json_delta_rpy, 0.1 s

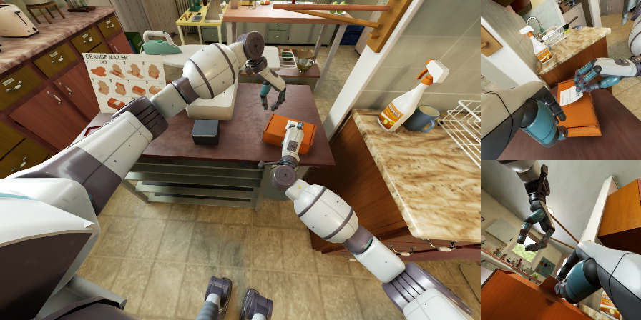R 750 -42 105, 90 -6 -44, 43 -7 90, 0, tips 22 50 152, 29 65 154, 5 66 154. L 815 88 163, -4 4 -100, -28 96 5, 12, tips 21 -42 153, 29 -74 154, 6 -75 154. Base. Head 18 55. Camera 178 22 624, 55 18 -82, 31 -95 0

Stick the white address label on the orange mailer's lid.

{"left": {"position": {"x": 0.5, "y": -11.5, "z": -2.2}, "rotation": {"roll": 0.9, "pitch": 0.6, "yaw": -1.0}}}
